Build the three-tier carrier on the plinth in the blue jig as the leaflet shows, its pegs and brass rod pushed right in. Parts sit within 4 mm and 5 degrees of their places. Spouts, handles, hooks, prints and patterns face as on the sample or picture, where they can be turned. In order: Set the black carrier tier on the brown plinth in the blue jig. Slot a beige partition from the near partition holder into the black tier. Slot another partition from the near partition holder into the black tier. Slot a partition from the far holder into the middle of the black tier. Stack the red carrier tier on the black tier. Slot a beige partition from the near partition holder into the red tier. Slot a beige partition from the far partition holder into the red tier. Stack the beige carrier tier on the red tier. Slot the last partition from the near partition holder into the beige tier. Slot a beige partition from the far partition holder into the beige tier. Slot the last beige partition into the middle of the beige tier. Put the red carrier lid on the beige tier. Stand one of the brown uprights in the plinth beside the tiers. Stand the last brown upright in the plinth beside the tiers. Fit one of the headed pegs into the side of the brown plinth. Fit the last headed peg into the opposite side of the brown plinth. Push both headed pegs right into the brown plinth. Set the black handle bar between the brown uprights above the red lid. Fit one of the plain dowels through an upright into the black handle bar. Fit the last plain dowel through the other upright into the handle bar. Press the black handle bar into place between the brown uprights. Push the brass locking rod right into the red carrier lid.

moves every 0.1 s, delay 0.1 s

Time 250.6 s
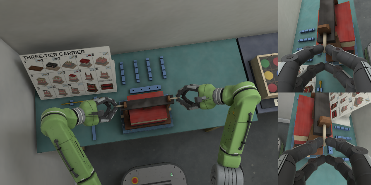C575 R539736308429569516488465593001t518492647i518509646m482507645r482496646e573729230 L469736298564569534513534407001t519508647i518491647m482495646r482506645e464715211

L503500499500500500500
hold
hold
hold
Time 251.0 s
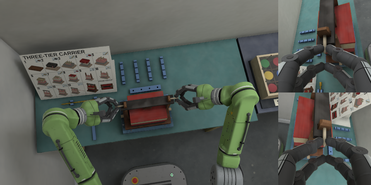C575 R538736308429569516488465593001t518492647i518509646m482507645r482496646e573729230 L470736298564569535513534407001t519508647i518492646m482495646r482506645e464715211

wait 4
Rt500506498i499492497m500493498r500507497 Lt500494497i500509496m500506497r500494497
Rt500499500i500499500m500499500r500501500 Lt500501500i500501500m500501500r500499500
Ri500501500m500501500r500499500 Li500499500m500499500r500501500
Rt500499500i500501500m500501500r500498500 Lt500501500i500498500m500499500r500501500
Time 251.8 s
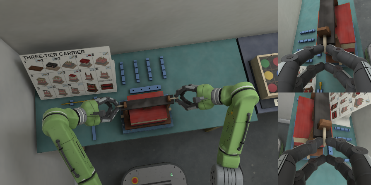C575 R538736308429569516488465593003t518491647i518509647m482508646r482496646e573729230 L470736298564569535513534407002t519509647i518491647m482494646r482506646e464715211

Rt500499499i500502499m500502499r500498499 Lt500501500i500498500m500498500r500502500
Rt500497499i500503499m500502499r500497499 Lt500503500i500498500m500498500r500503500
Rt500495500i500505500m500505500r500492500 Lt500505500i500496500m500494500r500505500
Rt500497500m500504501 Lt500503499r500505500
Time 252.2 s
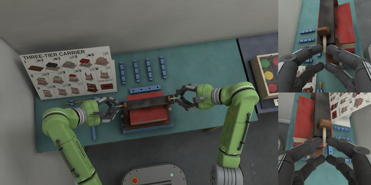C575 R538736308429569516488465593007t518488647i518511646m482510645r482493646e573729230 L470736298564569535513534407007t519511647i518489647m482492646r482509646e464715211

Ri500501501 Lm500495500
Li500499500r500502501
R503499499 L498500499
R507499500 L494499498
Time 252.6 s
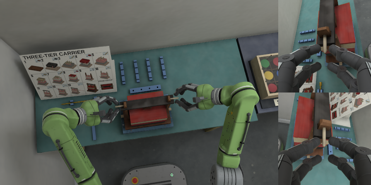C575 R538736308429569516488465593013t518486647i518515647m482514646r482486646e573729230 L470736298564569535513534407013t519514646i518485647m482486646r482513646e464715211

R510499500t500506499i500494499m500496500r500504500 L490499498t500495500i500506500m500504500r500495500
R511499500t500506499 L489499498
R509499500t500505500i500494500m500495500r500504500 L492499498t500495500i500506500r500494500
Rt500504500i500495500m500495500r500504500 L496499498t500495500i500506500m500504500r500495500
